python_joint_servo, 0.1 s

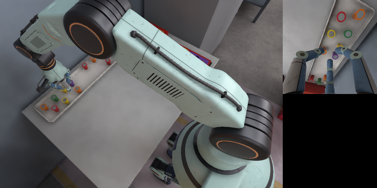R joints -12 51 69 -2 54 20, 600 135 871, 0 0 -100, 99 -12 0, 34, tips 0 -25 147, 22 12 147, -21 13 147. Torso joints 285. Base. Camera 84 231 1514, 30 -37 -88, -79 -61 -1
arm.servo_j([-0.215, 0.889, 1.199, -0.033, 0.934, 0.353])
arm.gripper.move(0.034)
arm.move_thumb(0.000, -0.025, 0.147)
arm.move_index(0.022, 0.012, 0.147)
arm.move_middle(-0.021, 0.013, 0.147)
torso.move(0.285)
base.move(0.000, 0.000, 0.000)

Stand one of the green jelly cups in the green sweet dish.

arm.servo_j([-0.271, 1.011, 0.974, -0.035, 1.026, 0.390])
arm.move_index(0.021, 0.013, 0.147)
